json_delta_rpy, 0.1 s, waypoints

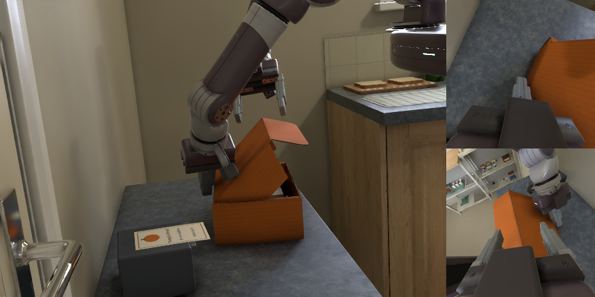R 460 -38 213, 11 78 -62, 97 -22 -10, 80. L 586 -2 76, 9 -54 -84, -99 -16 0, 0. Base. Camera 620 1054 398, -7 -97 -23, -99 9 -9

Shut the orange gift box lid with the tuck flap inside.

{"right": {"position": {"x": -3.6, "y": 42.4, "z": -1.3}, "rotation": {"roll": -5.3, "pitch": 1.5, "yaw": 5.2}}, "left": {"position": {"x": -0.5, "y": 0.2, "z": -1.0}, "rotation": {"roll": -0.4, "pitch": -0.2, "yaw": 0.1}}}
